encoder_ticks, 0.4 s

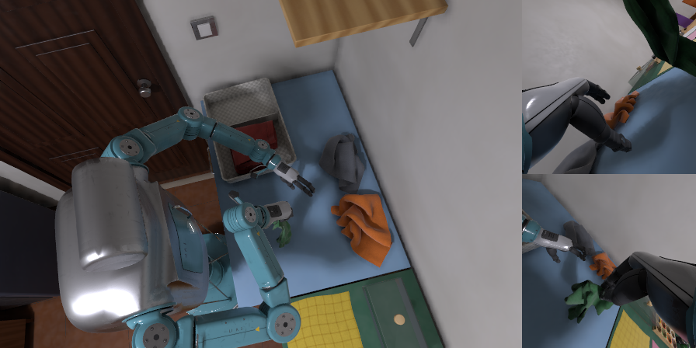R joints 69 15 -67 122 35 -115 79, 419 -23 1071, 0 0 -100, 100 2 0, 0, tips 13 37 125, 19 52 125, 4 52 126. L joints 47 38 -73 75 -6 18 58, 549 94 887, 38 -52 -77, -44 63 -64, 90, tips 15 6 124, 21 -99 126, 4 -99 125. Torso joints 369. Base. Camera 358 -256 2044, 5 37 -93, 95 -32 -7
2836,2222,1289,3433,2445,744,2947,0,13,37,125,19,52,125,4,52,126,2586,2481,1221,2903,1975,2255,2711,90,15,6,124,21,-99,126,4,-99,125,369,0,0,2048

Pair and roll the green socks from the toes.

2899,2274,1242,3491,2532,833,2929,0,18,66,113,19,34,117,5,43,121,2585,2480,1222,2900,1975,2257,2710,90,15,6,124,21,-100,125,4,-99,125,370,0,0,2048
